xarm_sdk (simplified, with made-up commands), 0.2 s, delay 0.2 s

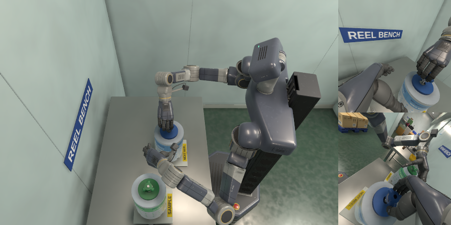R 431 94 309, 0 0 -100, -28 96 0, 39, tips 15 18 124, 21 72 125, 4 71 125, -12 76 121, -27 68 109. L 439 249 313, -10 -70 -70, -99 14 0, 96, tips 15 14 122, 21 -107 123, 4 -108 124, -12 -107 121, -28 -104 103. Base. Camera 288 774 1311, 12 -59 -79, -98 -21 0
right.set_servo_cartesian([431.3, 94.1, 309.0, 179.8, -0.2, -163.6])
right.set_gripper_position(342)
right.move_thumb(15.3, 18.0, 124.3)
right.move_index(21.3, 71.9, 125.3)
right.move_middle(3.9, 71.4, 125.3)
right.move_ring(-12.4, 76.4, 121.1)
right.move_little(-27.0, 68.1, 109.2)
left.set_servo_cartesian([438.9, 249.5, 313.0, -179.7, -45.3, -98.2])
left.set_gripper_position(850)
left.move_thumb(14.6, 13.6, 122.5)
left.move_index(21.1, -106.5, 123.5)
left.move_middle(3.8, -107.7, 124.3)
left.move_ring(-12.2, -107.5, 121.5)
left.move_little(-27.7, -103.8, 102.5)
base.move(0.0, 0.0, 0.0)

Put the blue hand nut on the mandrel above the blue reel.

right.set_servo_cartesian([430.7, 94.2, 302.4, 179.8, -0.2, -163.6])
right.set_gripper_position(210)
right.move_thumb(16.3, 39.5, 119.6)
right.move_index(21.0, 59.3, 122.2)
right.move_middle(3.9, 64.2, 123.4)
right.move_ring(-12.8, 74.5, 121.5)
right.move_little(-27.1, 68.7, 109.1)
left.set_servo_cartesian([438.8, 249.6, 313.0, -179.7, -45.3, -98.2])
left.move_thumb(14.6, 14.1, 122.3)
left.move_index(21.0, -106.7, 123.4)
left.move_middle(3.8, -108.0, 124.5)
left.move_ring(-12.1, -107.1, 121.3)
left.move_little(-28.0, -105.4, 102.0)
